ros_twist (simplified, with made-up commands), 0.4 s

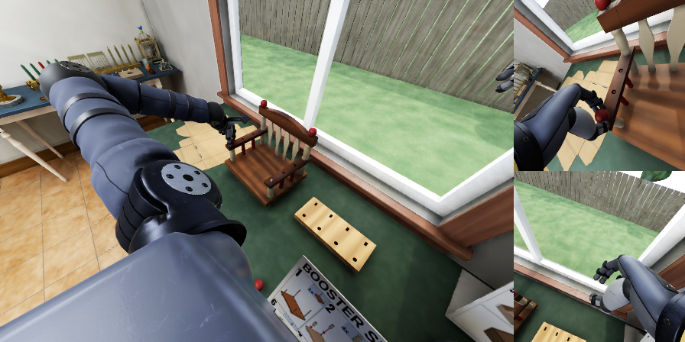R 645 72 552, -1 39 -92, 99 11 3, 26, tips 15 26 124, 24 67 125, 6 67 125, -10 40 66, -21 39 60. L 354 636 177, 0 -1 -100, -65 -76 1, 22, tips 16 -28 124, 24 -64 125, 7 -65 125, -10 -43 56, -22 -42 51. Base. Head 55 49. Camera 95 64 676, 38 54 -75, 82 -57 0

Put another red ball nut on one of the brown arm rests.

right_twist: {linear: {x: 0.000, y: 0.000, z: 0.000}, angular: {x: 0.00, y: 0.00, z: 0.00}}
right_gripper: {position: 0.026}
right_thumb: {thumb_x: 0.000, thumb_y: 0.000, thumb_z: 0.000}
right_index: {index_x: 0.000, index_y: 0.000, index_z: 0.000}
right_middle: {middle_x: 0.000, middle_y: 0.000, middle_z: 0.000}
right_ring: {ring_x: 0.000, ring_y: 0.000, ring_z: 0.000}
right_little: {little_x: 0.000, little_y: 0.000, little_z: 0.000}
left_twist: {linear: {x: 0.001, y: 0.000, z: 0.001}, angular: {x: -0.01, y: 0.00, z: -0.11}}
left_gripper: {position: 0.027}
left_thumb: {thumb_x: -0.001, thumb_y: 0.041, thumb_z: 0.008}
left_index: {index_x: 0.003, index_y: -0.024, index_z: 0.003}
left_middle: {middle_x: 0.002, middle_y: -0.023, middle_z: 0.004}
left_ring: {ring_x: 0.000, ring_y: 0.000, ring_z: 0.000}
left_little: {little_x: 0.000, little_y: 0.000, little_z: 0.000}
cmd_vel: {linear: {x: 0.000, y: 0.000}, angular: {z: 0.000}}
head: {pan: 0.00, tilt: 0.00}
